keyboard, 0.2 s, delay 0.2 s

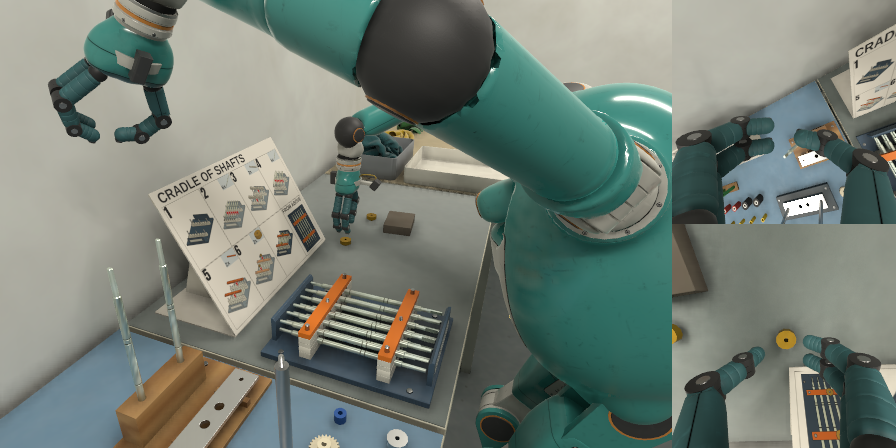R 33 491 1026, 0 100 0, -37 0 -93, 42, tips 0 -30 145, 12 29 147, -12 29 147. L -281 143 532, -51 86 10, 71 35 61, 19, tips 0 18 129, 12 -17 131, -12 -17 130. Base. Camera 554, 0 43 90, 100 -1 0

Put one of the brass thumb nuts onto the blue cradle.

R> a1 f15
